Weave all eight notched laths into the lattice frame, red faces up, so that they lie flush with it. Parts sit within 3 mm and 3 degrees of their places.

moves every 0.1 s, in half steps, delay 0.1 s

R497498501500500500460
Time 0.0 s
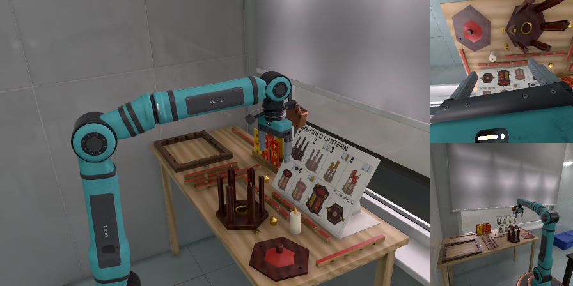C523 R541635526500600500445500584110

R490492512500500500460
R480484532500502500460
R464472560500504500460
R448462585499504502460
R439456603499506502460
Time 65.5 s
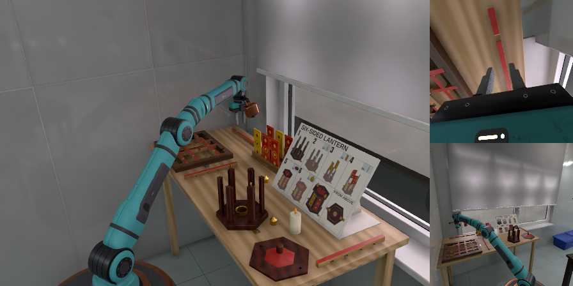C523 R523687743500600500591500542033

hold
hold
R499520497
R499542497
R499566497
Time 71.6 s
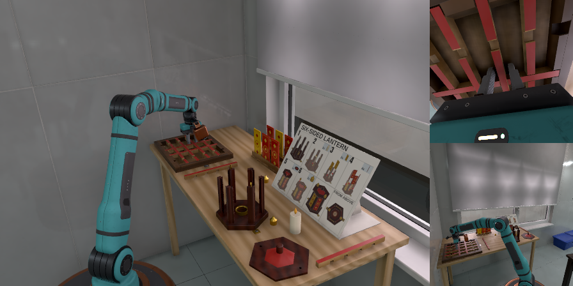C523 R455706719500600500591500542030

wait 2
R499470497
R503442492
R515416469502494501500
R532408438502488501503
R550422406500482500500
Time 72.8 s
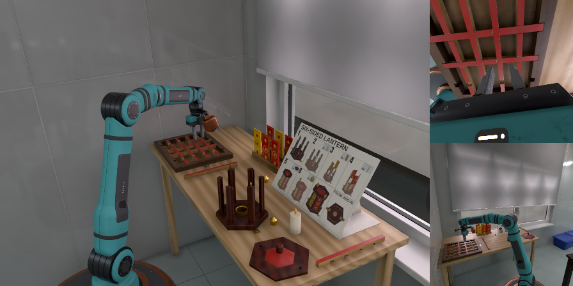C523 R467687697499600501584500555033

R568470370498476499500
R568468370498476499500
R566468369500476500500
R566470369500476500500
R566470369499476497500
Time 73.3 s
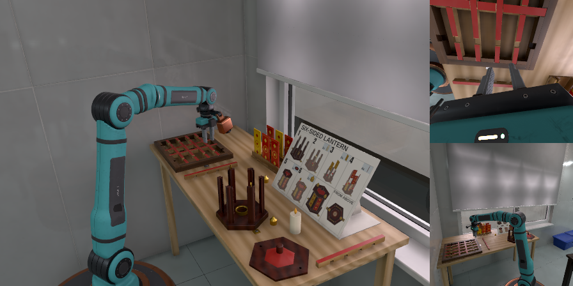C523 R483681668499600501572500570033

R568470370499476497500
R568470370498476499500
R568470370498476499500
R568470370498476499500
R568470370498476499500
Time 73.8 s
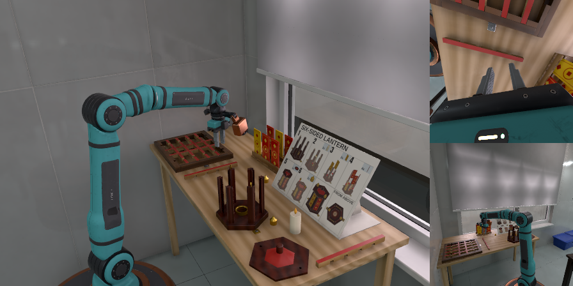C523 R496675644499600501560500580033

R568468370500476500500
R570470371500476500500
R569470373498476499500
R567470372498476499500
R567470372498478499500
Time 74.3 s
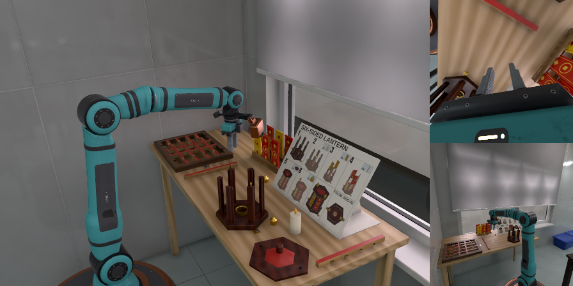C523 R510670618499600501545500589033

R568470370498478499500
R568470370499476497500
R568470370498476499500
R567470372498476499500
R569472373498476499500
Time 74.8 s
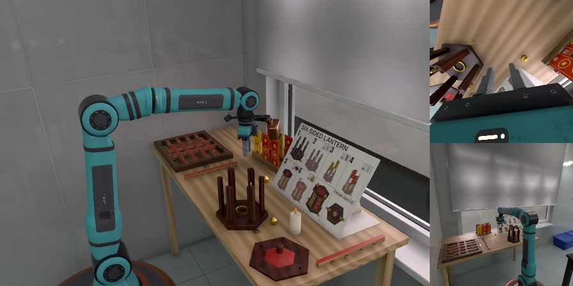C523 R524664591499600501529500596033

R569476373498476499500
R567480372500476500500
R568490370500476500500
R568498370498476499500
R568510370498476499500
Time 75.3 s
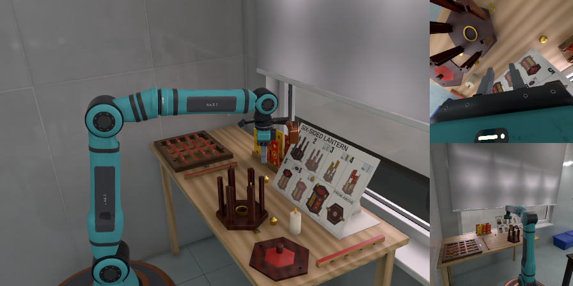C523 R538660565499600501512499599033

R567518372498476499500
R566528374498476499500
R565534375498476499500
R564540377498476499500
R564540377498476499500
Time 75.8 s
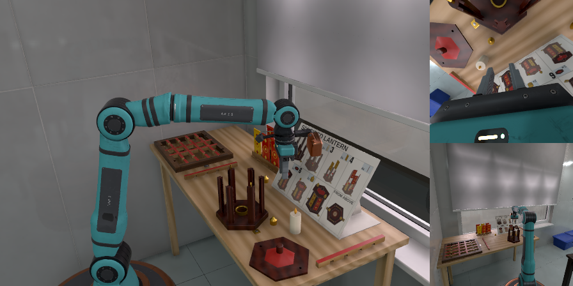C523 R552664539499600500495500600033

R564542377500478500500
R564542377500478500500
R564542377501478498500
R564542377499476497500
R564542377498476499500
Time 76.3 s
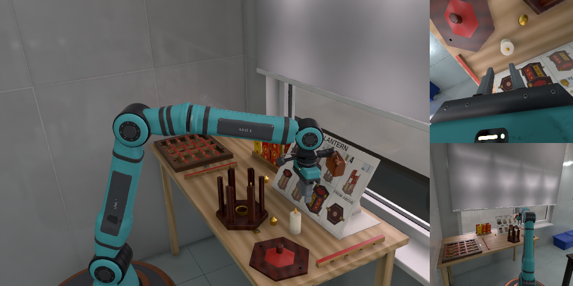C523 R566673513499600501479499598033

R563544379498476499500
R559548386498478499500
R553548398498480499500
R538540422498486499500
R526530448498490499500
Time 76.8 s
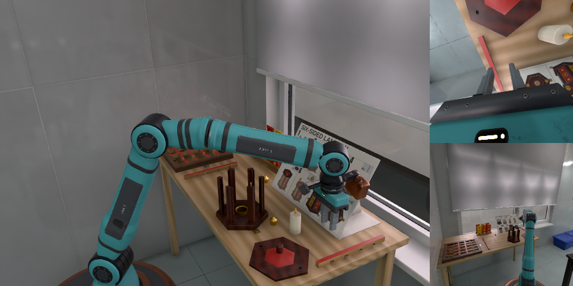C523 R579683489500600500463499593033

R513516473
hold
hold
hold
hold
hold
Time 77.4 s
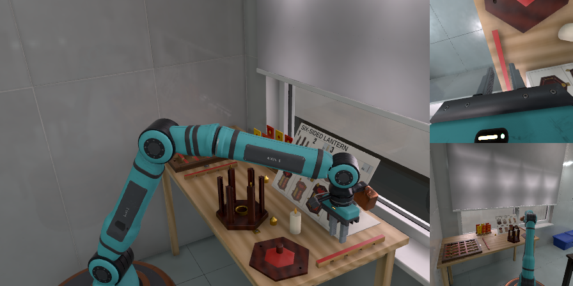C523 R583687482500600500459500591033

hold
R495496504
hold
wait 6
R500518500
R502542501
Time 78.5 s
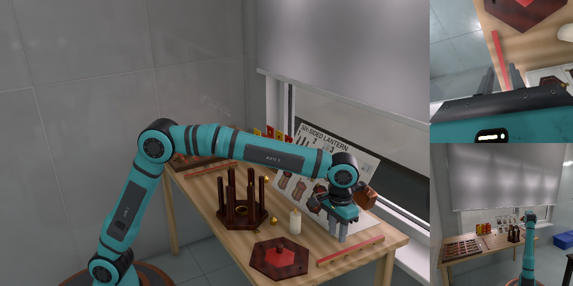C523 R583687482500600500459500591033

R504566500
R502576501
R500570500
R497562501
R497548501
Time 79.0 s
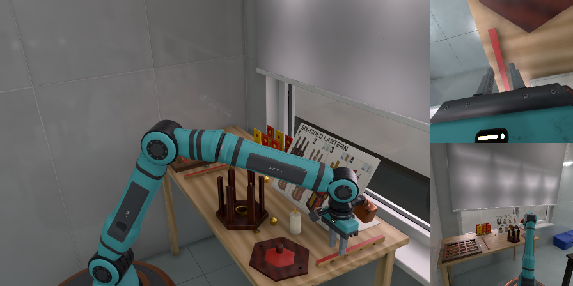C523 R583701482500600500459500591033

R497536501
R497520501
hold
hold
R500498500500500500467
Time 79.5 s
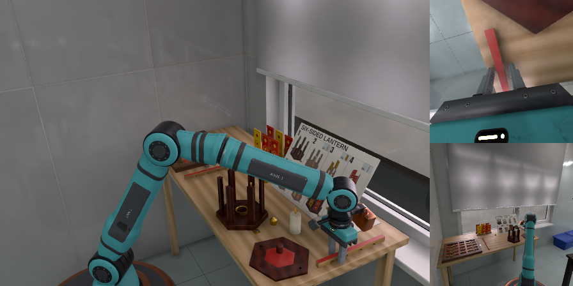C523 R583707482500600500459500591033

hold
hold
R497496501
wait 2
R497470501
R497442501
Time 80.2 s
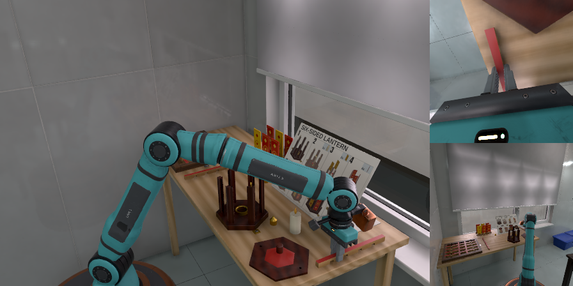C523 R584707482500600500459500591013

R495402504
R493376507
R490362512
R488356516
R483356520
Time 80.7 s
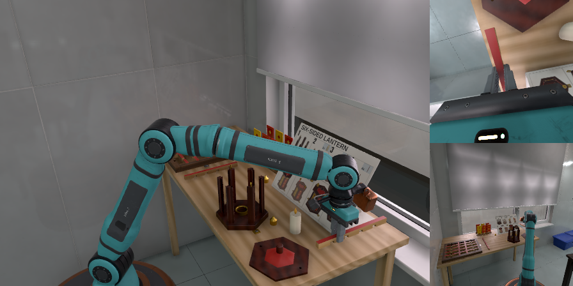C523 R583684484500600500459500591013

R483356523
R482356524
R481356526
R479356525
R477362528
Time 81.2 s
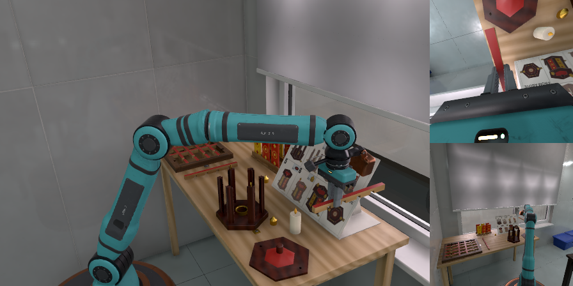C523 R580658488500600500459500591013

R467380541
R454404561
R438440586
R425472604
R418500614
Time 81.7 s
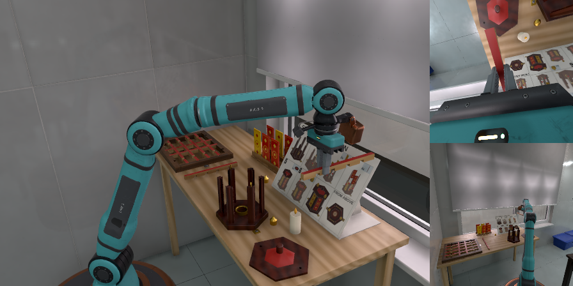C523 R572637499500600500459500591013

R416512617
R417520616502500501500
R417522616
R417526616
R417526616
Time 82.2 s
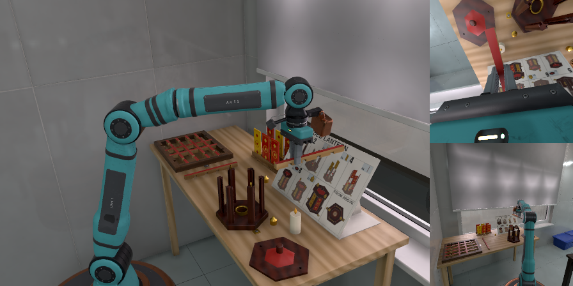C523 R555641523499600500459500591013

R415528614500500500500
R416528613
R417530616
R418530614
R417530616502500501500
